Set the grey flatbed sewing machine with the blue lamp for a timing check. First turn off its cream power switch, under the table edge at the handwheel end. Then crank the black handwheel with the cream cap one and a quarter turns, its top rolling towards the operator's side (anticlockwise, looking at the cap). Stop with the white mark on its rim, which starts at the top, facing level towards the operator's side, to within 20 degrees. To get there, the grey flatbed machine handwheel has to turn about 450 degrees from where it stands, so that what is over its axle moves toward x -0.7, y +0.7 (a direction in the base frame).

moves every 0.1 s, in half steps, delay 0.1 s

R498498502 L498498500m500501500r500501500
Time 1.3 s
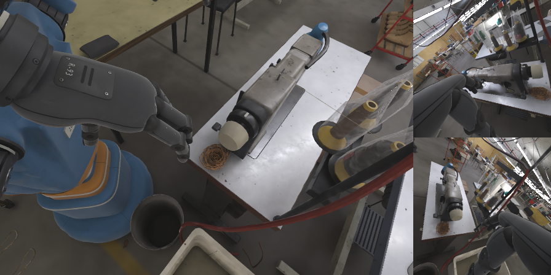C559 R488562286500600500599500513096t517487622i529606624m506607625r482607621e443557221 L496563382500600500401500487096t517513622i529394623m506393625r482393621e438543445

R504504504506508498500 L496514498498508496500t500495502i499506501m500506500r501506500
R516516507514518493500 L494538494492522490500t500489502i499511501m500512500r501512500
R531532513522530491500 L494566492487540481500i499511501m500512500r501512500
R541544518531542488500 L494590490487554473500t500489500i499512500m500512500r501512500
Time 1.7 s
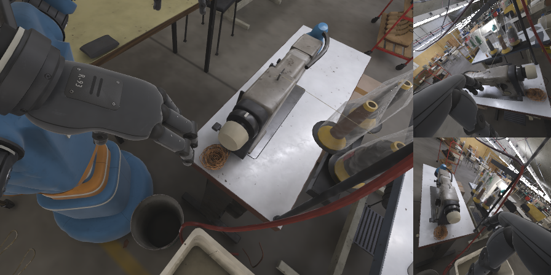C559 R491565287503600507600496503096t517487622i529606623m506607625r482607621e443558220 L496569380505600496400505499086t517505624i528403625m506402625r483402621e438546449

R545550520537548488500 L493604488486562467500t500490500i499512500m500512500r501512500e486600587
R545552520541548488500 L493610484488564463500t500490500i499511500m500512500r501512500
R541552518544546490500 L491610484494564458500t500488500i499511500m500512500r501512500
R539552518546544492500 L493612484498566456500t500489500i499512500m500512500r501512500
